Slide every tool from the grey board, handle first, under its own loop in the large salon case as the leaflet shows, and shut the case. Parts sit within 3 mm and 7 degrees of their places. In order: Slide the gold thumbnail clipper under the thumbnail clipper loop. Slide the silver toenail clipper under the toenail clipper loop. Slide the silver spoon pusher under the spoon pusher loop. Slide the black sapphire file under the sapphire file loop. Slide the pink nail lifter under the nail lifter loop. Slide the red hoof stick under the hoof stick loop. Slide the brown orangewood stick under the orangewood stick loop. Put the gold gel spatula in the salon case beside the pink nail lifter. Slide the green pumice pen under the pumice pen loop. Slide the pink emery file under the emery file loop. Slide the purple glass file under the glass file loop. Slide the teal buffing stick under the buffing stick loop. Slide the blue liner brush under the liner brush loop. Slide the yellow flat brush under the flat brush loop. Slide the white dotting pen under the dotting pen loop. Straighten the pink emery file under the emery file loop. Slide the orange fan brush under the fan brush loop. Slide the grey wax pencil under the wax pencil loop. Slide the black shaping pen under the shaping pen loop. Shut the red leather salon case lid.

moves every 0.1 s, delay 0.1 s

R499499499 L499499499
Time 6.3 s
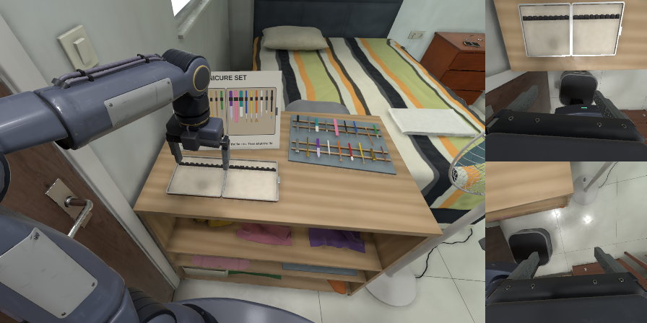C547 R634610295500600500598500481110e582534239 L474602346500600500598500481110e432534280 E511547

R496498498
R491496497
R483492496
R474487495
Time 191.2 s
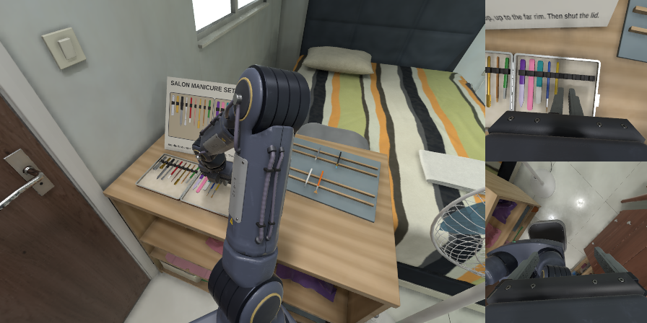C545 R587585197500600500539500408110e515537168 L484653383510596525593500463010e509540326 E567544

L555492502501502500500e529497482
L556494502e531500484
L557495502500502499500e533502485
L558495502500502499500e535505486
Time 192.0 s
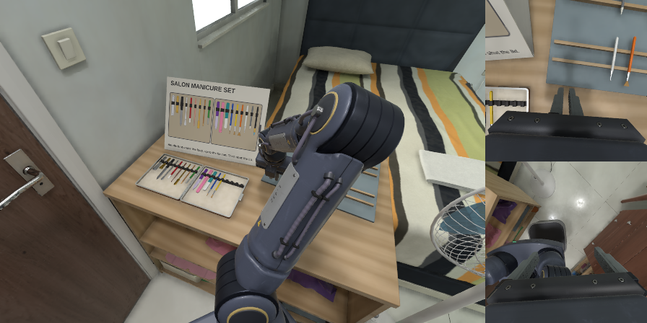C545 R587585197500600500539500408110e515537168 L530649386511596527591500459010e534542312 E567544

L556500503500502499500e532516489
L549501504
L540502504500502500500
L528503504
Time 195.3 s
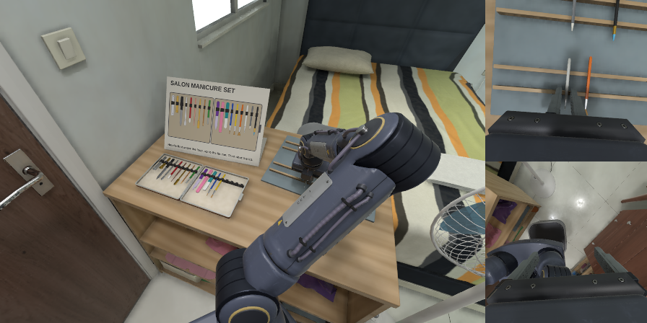C545 R587585197500600500539500408110e515537168 L558657390514595526590499455010e552553312 E567544

hold
L499498499
L499492499e503500494
L496487499e500497492
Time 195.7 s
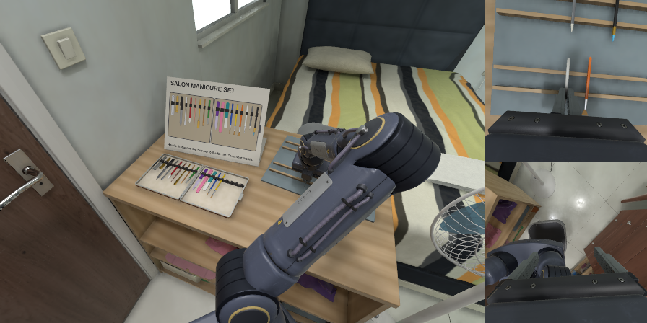C545 R587585197500600500539500408110e515537168 L558657390514595526590499455005e552553312 E567544

L489486497e494492494
L477488494500499500500
L465490491500499501500
L455493489500498501500
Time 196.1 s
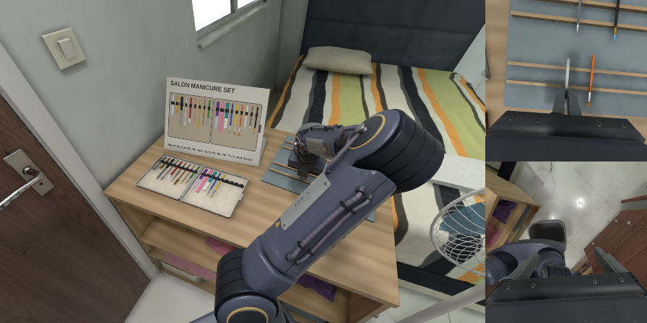C545 R587585197500600500539500408110e514537168 L552652388513595527590500456005e549550310 E567544

L451495488
L449497487499498500500e471484503
L449498487
L449499487499498501500
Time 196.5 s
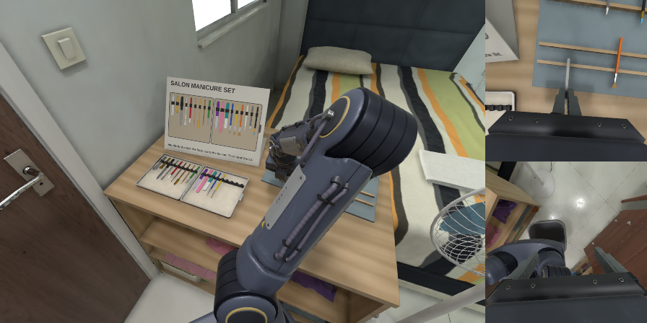C545 R587585197500600500539500408110e515537168 L532650383513596526591499458005e538543310 E567544

L449499487499498501500
L447500487499498501500e468490504
L449501487500498501500e469492504
L449503487500498501500e468493505
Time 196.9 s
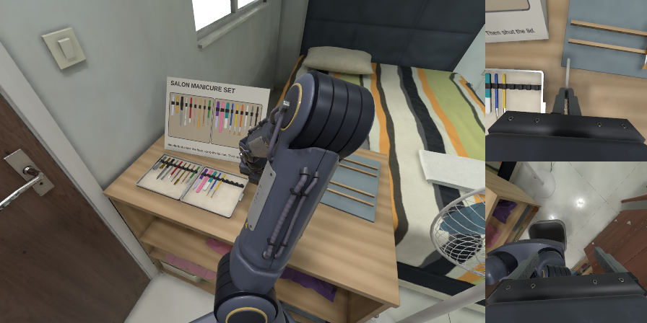C545 R587585197500600500539500408110e515537168 L511650378511596526592500460005e524538312 E567544

L449504487499498501500e466495505
L450505487499498500500e465497506
L454506488500498500500
L462508491500498501500
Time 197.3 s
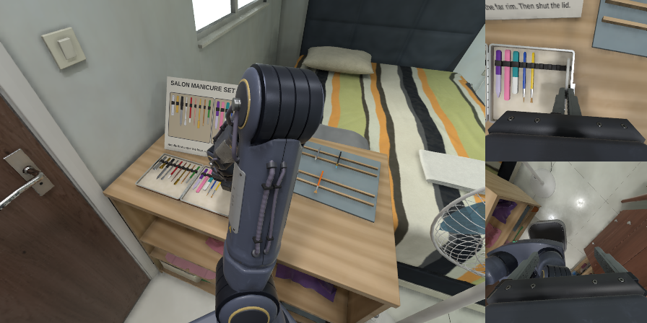C545 R587585197500600500539500408110e515537168 L491652373511596525593499463005e509535314 E567544

L472510493
L483511496
L493512498
L497512499
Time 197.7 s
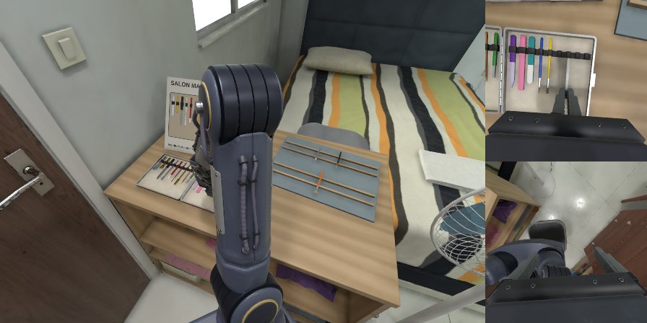C545 R587585197500600500539500408110e515537168 L481656370510596525593500464005e498535316 E567544

hold
L500502499
hold
hold
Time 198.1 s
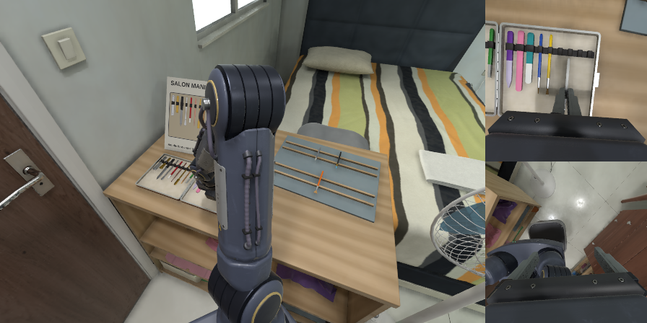C545 R587585197500600500539500408110e515537168 L481659370509596525593500464005e499537320 E567544

hold
hold
L501499500
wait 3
L500502500
L501503500
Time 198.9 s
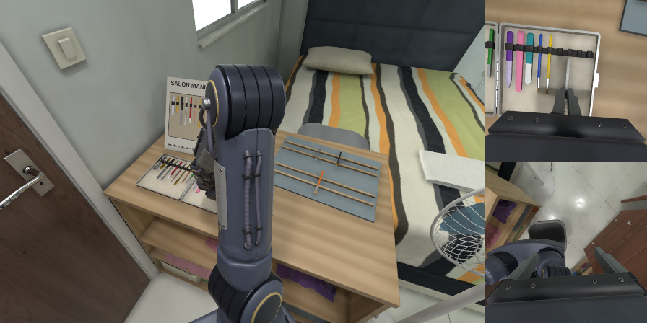C545 R587585197500600500539500408110e515537168 L481659370509596525593500464005e499537320 E567544

L501503501
L501501502
L501500504
L502500505
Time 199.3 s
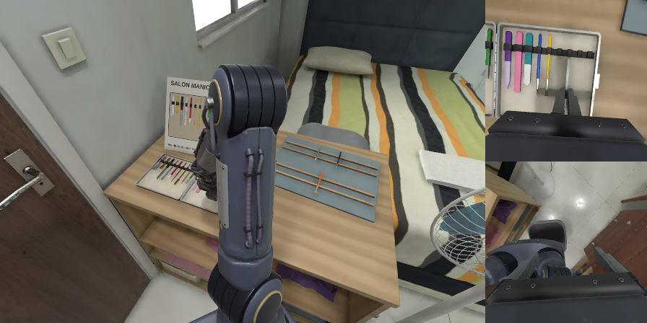C545 R587585197500600500539500408110e515537168 L481660371509596526593500464005e500538321 E567544

L504500508
L505499511
L505499514
L506499515
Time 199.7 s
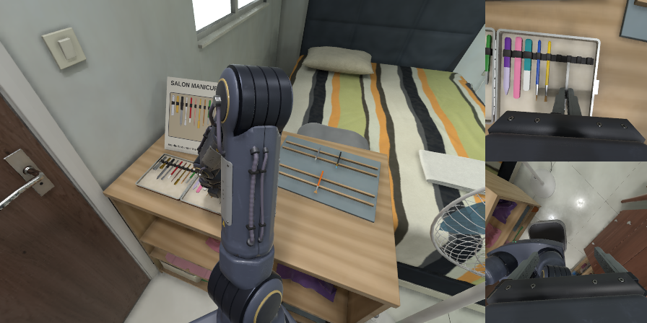C545 R587585197500600500539500408110e515537168 L482660374509596525593500464005e503539324 E567544

L506499514
L505499511
L502499506
hold
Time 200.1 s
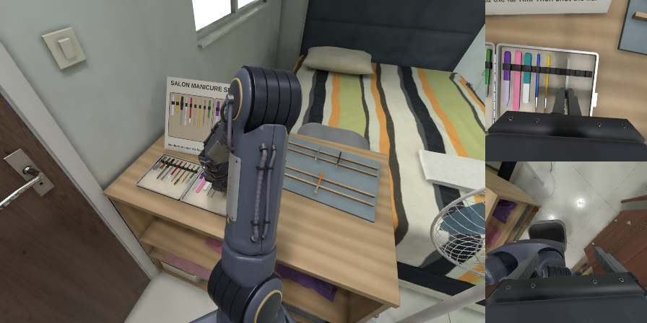C545 R587585197500600500539500408110e515537168 L485660380509596525593500464005e507541327 E567544

hold
L500499499
L500499499500500500510
L500499499500500500505
hold
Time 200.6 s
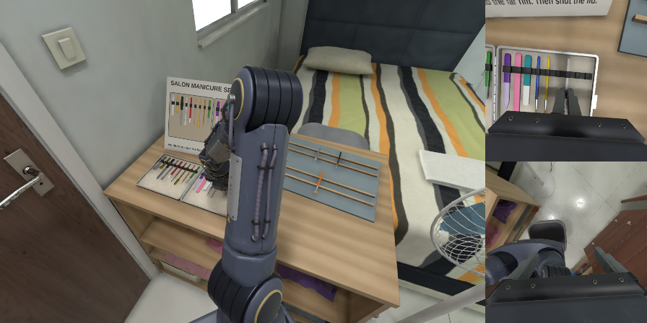C545 R587585197500600500539500408110e515537168 L485660380509596525593500464005e507541327 E567544

hold
hold
L500494499
L499489499
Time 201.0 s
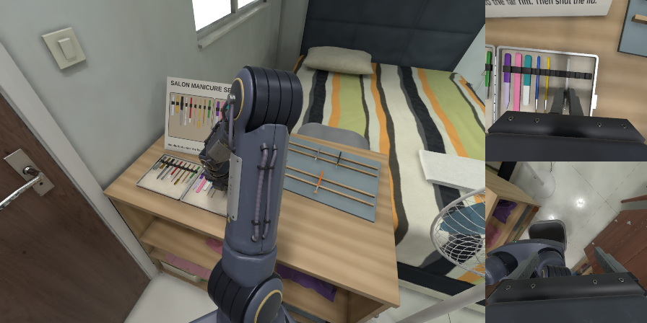C545 R587585197500600500539500408110e515537168 L485660380509596525593500464010e507541327 E567544

L494484500502500499500
L487483500504500498500
L476484499508500496500
L467488499511500495500
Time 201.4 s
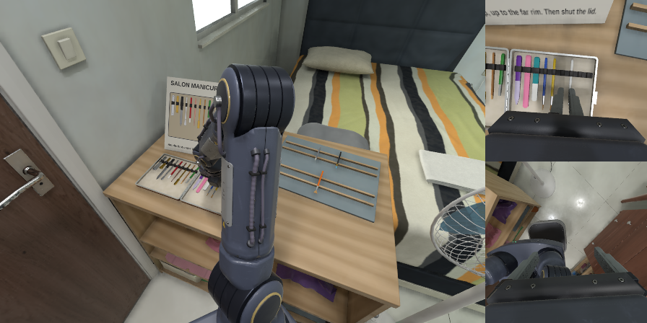C545 R587585197500600500539500408110e515537168 L481654380511595529593500464010e503538322 E567544

L459493499513500495500
L459497500514500495500
L464502500513500496500
L471505500510500497500
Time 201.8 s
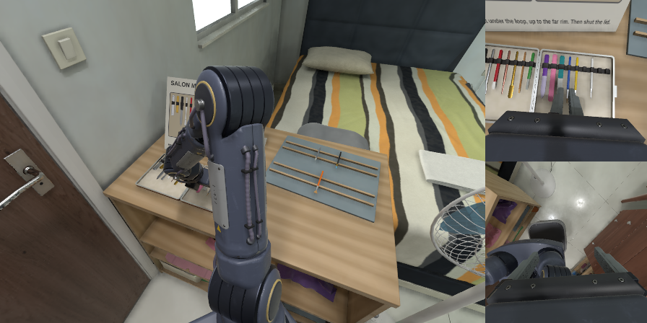C545 R587585197500600500539500408110e515537168 L466651380518587546593500464010e495539323 E567544

L482507500507500498500
L490506500
L496504499
L499501499501500500500
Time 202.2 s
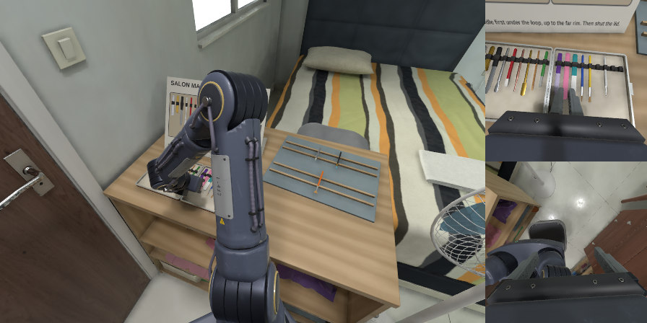C545 R587585197500600500539500408110e515537168 L459654380520583553593500464010e495545334 E567544

hold
hold
L500499499500500500508
hold
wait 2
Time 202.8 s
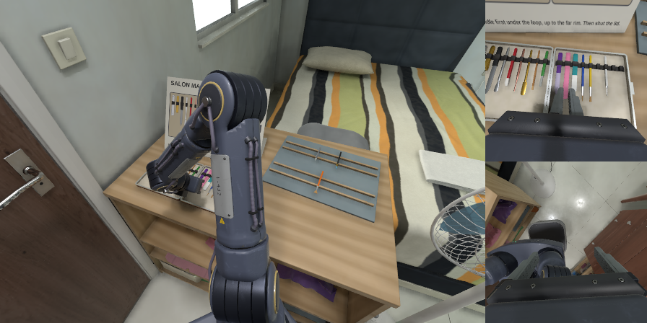C545 R587585197500600500539500408110e515537168 L459654380520582553593500464010e494546334 E567544

hold
hold
L500501500
L500505500
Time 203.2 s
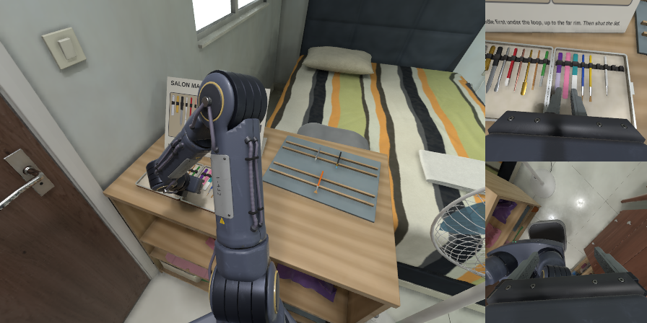C545 R587585197500600500539500408110e515537168 L459654380520582553593500464018e494546334 E567544

L500509499499500500500
L500509499
L501507500
L501506500
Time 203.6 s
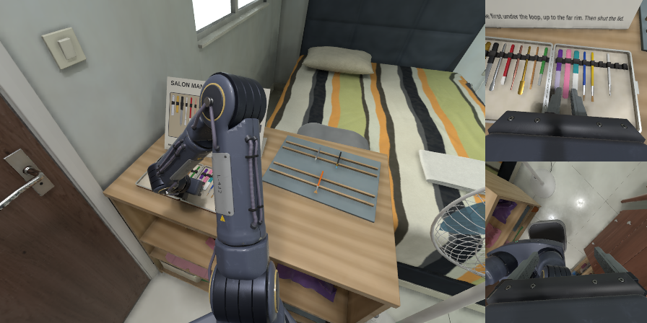C545 R587585197500600500539500408110e515537168 L459658380520583552593500464018e495548337 E567544

L500505499
hold
L500500499
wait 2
L501499499500500500482
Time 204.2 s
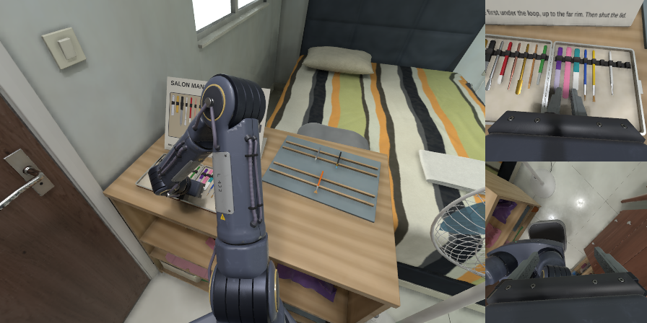C545 R587585197500600500539500408110e515537168 L459660380520583552593500464018e494550340 E567544

hold
hold
hold
hold
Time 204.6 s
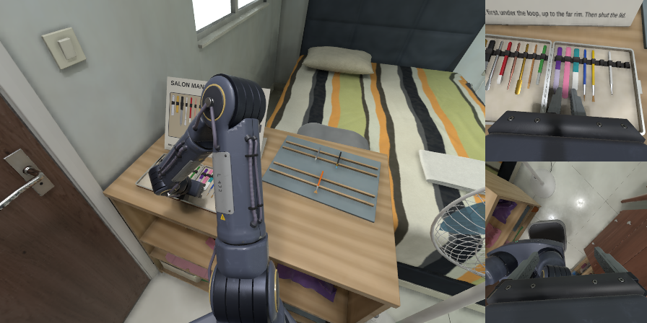C545 R587585197500600500539500408110e515537168 L459660380520583552593500464012e495550339 E567544

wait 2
L499499499
hold
L499500498
L499500498
hold
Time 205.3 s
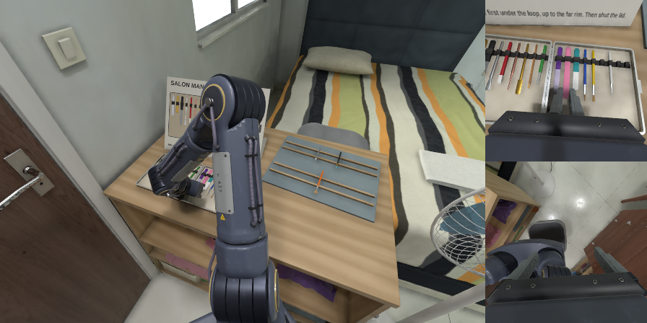C545 R587585197500600500539500408110e515537168 L459660380520583552593500464011e494550339 E567544

hold
hold
L500499499500500500510
L500499499500500500504
hold
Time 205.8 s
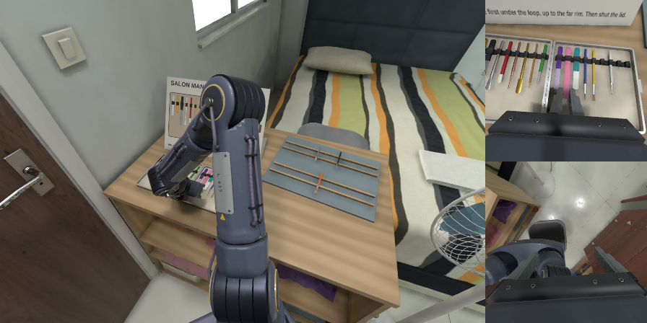C545 R587585197500600500539500408110e515537168 L458660380520583552593500464013e494550339 E567544

hold
hold
hold
hold
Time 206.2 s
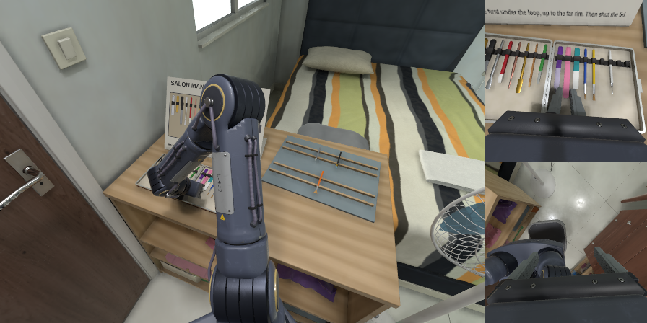C545 R587585197500600500539500408110e515537168 L458660380520583552593500464015e494550339 E567544

hold
L500497500
L500492499
L505487499
L514486500498500501500
L527487501495500502500e507478468
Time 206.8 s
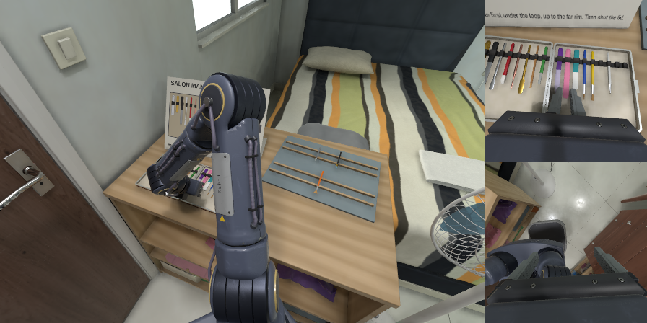C545 R587585197500600500539500408110e515537168 L459657380520583552593500464015e494547336 E567544

L539489501493501504500
L546492501492501504500
L547494501491501504500
L547495502491501504500
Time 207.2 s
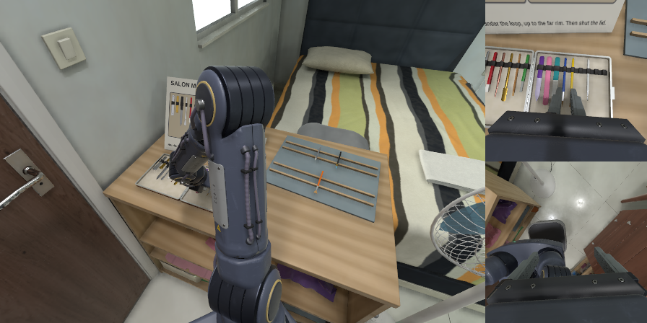C545 R587585197500600500539500408110e515537168 L473653380517588545593501463015e495538321 E567544

L546495503492501504500
L547496503492501504500
L550496502492501504500
L551497502491501504500e527501506
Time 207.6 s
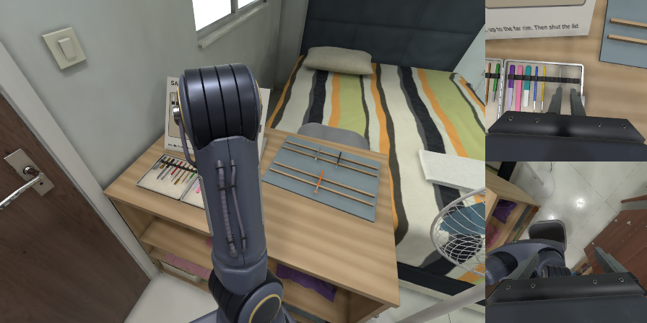C545 R587585197500600500539500408110e515537168 L492651382513593534592501461015e492535314 E567544

L551497502490500504500e542502509
L553498501490501504500e550505509
L553498501490501504500
L553498501491501504500
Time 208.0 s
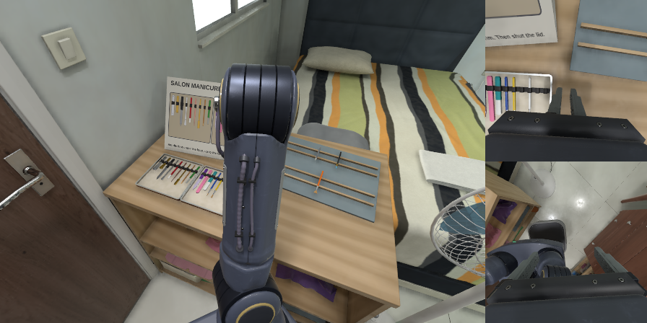C545 R587585197500600500539500408110e515537168 L513650383507597521592502460015e506536317 E567544

L552498501491501504500
L552499501490501503500
L551499501490501503500
L552499501491502503500
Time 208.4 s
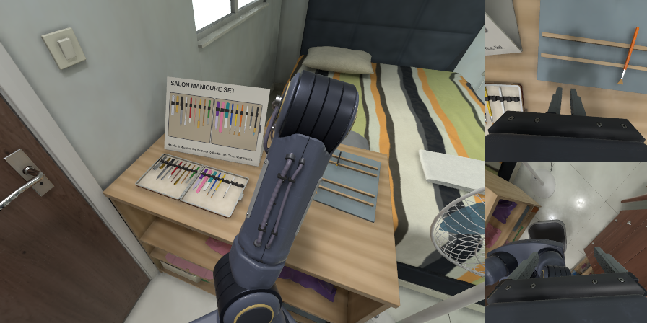C545 R587585197500600500539500408110e515537168 L535649384501600508591502459015e525541319 E567544

L552500501491502504500
L551501501491501504500
L544501500492501503500
L534501500493501502500e523522508
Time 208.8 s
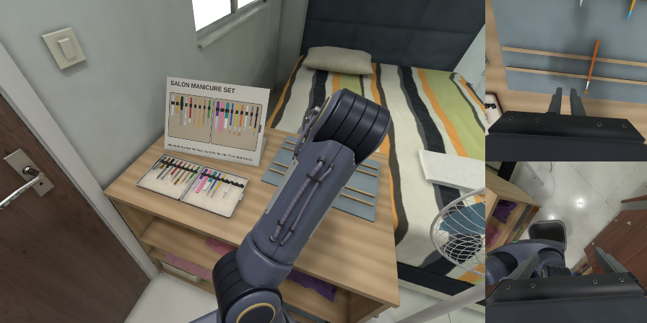C545 R587585197500600500539500408110e514537168 L556650384496600494590502457015e540551323 E567544

L523502499495501501500
L514503499
L506502499499500500500
hold
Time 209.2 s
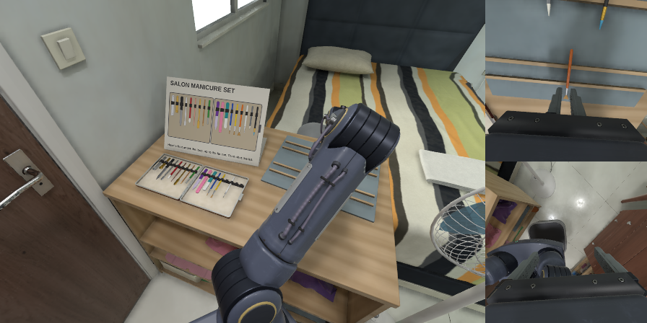C545 R587585197500600500539500408110e514537168 L567651384493599487590501456015e547558326 E567544

hold
hold
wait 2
L498498499
hold
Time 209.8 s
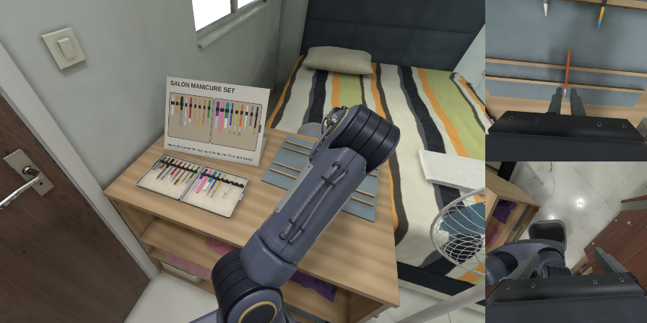C545 R587585197500600500539500408110e514537168 L567651384493599486590500456015e548558326 E567544

hold
hold
L500505499
L499511499500501499500
L499514499
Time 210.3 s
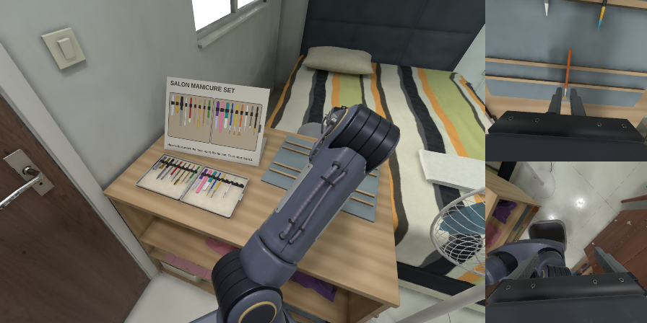C545 R587585197500600500539500408110e514537168 L567651384493599487590500456015e548558326 E567544

L498512499
L499509499
L499506500
hold
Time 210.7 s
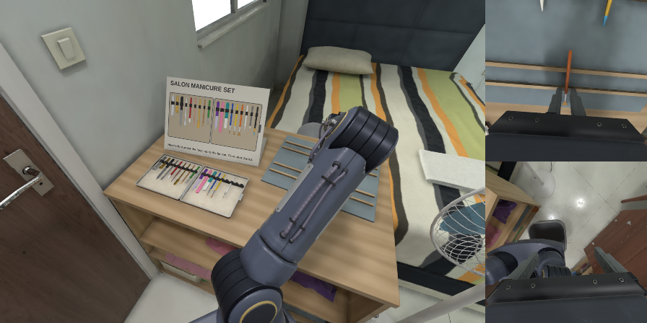C545 R587585197500600500539500408110e514537168 L567657384494599486589500455015e549560327 E567544

hold
L500499499
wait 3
L499499499500500500485
hold
hold
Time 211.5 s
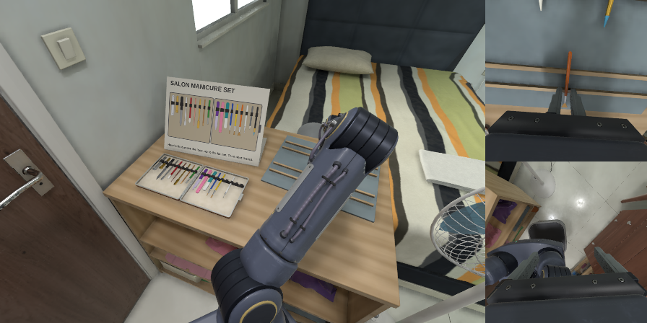C545 R587585197500600500539500408110e514537168 L567658384494599486589500455015e549560328 E567544

hold
hold
hold
L499496499
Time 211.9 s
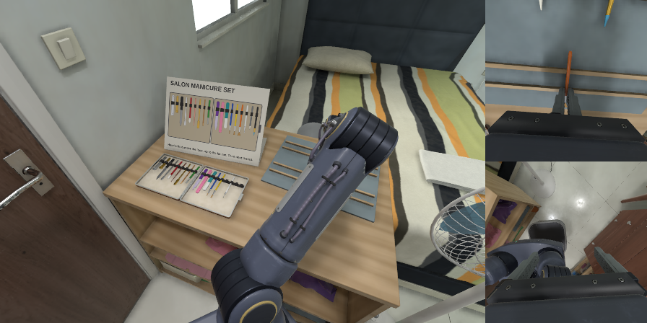C545 R587585197500600500539500408110e514537168 L567658384494599486589500455005e549560328 E567544

L499490499
L494487499
L485487498500499500500
L472489495
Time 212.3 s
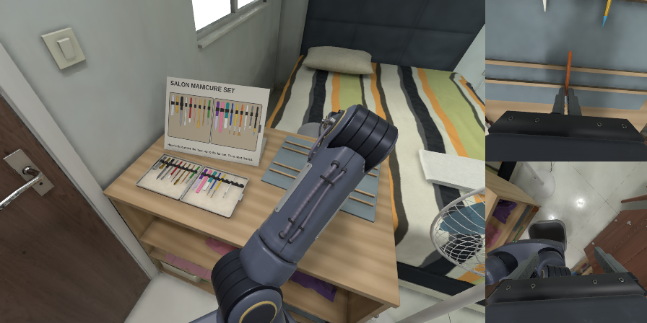C545 R587585197500600500539500408110e514537168 L566654384494599486589500455005e548559327 E567544

L460491493500499500500
L452493492500499500500e478481495
L447495491e477482495
L446496491499498501500
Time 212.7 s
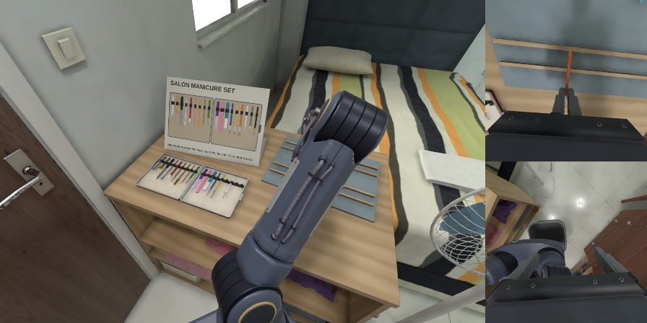C545 R587585197500600500539500408110e514537168 L549651381494599486590499457005e540551325 E567544

L446497491
L445498491
L445499490500499500500
L447499491500498500500
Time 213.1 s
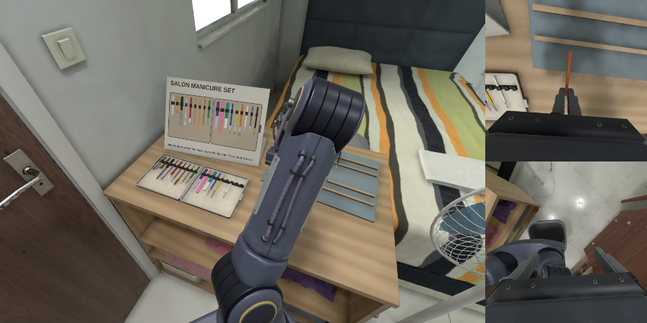C545 R587585197500600500539500408110e515537168 L527650378494599486591499458005e529545324 E567544

L447500492500498501500
L446501491499498501500
L446502491e481497503
L447502491500499500500e483498503
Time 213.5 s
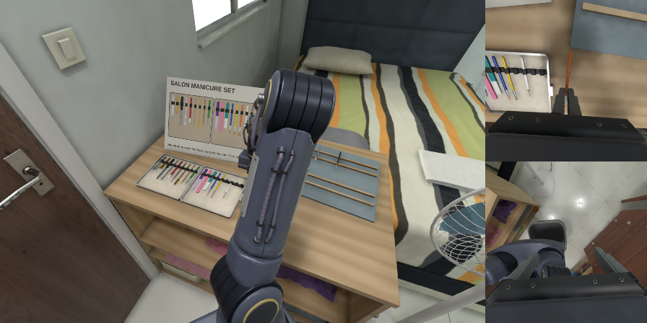C545 R587585197500600500539500408110e515537168 L506651374494599485592499461005e518542325 E567544

L447503491500499501500
L450505492500498501500
L454507493
L463508494500499500500
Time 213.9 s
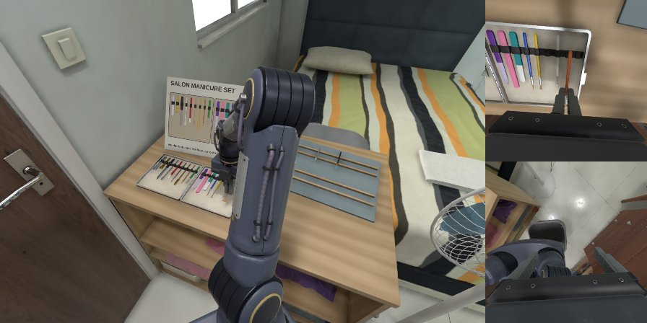C545 R587585197500600500539500408110e515537168 L485653371494599484593500463005e511541327 E567544

L474510495
L485511497
L494513498
L499510499
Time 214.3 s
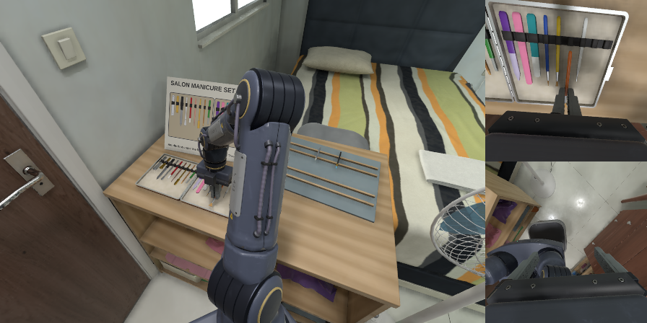C545 R587585197500600500539500408110e515537168 L475657369494599484593499463005e509544331 E567544

hold
hold
L500499499
hold
hold
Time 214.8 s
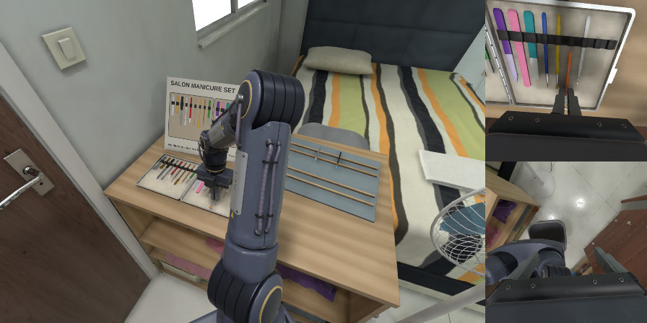C545 R587585197500600500539500408110e515537168 L475659369494599484593499463005e509545333 E567544

hold
L500499500
L501499500
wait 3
L500502500500499500500
L500504501
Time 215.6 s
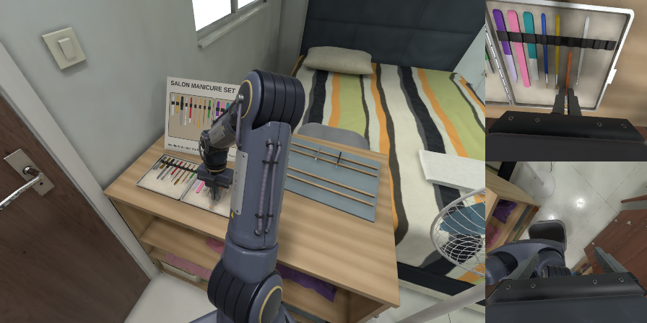C545 R587585197500600500539500408110e515537168 L475659369494599484593499463005e510545333 E567544

hold
L501500502
L502499503
L503500505
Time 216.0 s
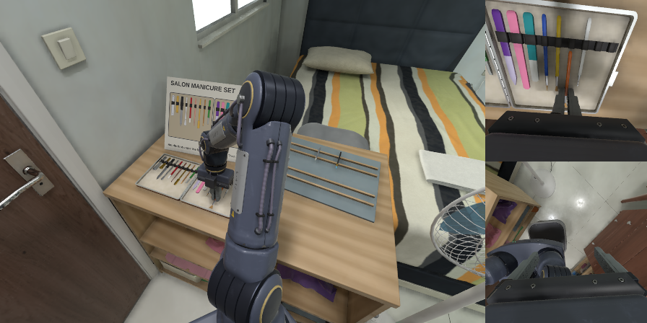C545 R587585197500600500539500408110e515537168 L475660370494599484593499464005e510546335 E567544

L503500508
L504499511
L505499513
L506499515
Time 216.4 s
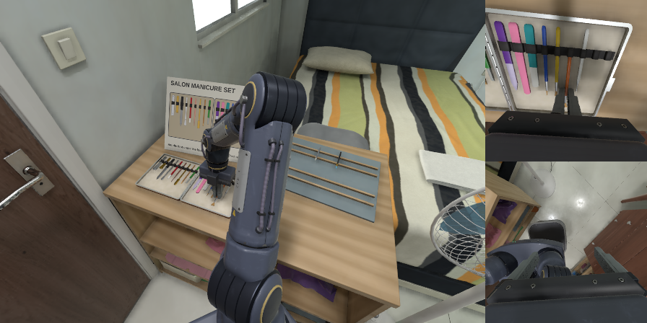C545 R587585197500600500539500408110e515537168 L477660373494599484593499464005e511548336 E567544

L506499513
L505499511
L503499506
hold
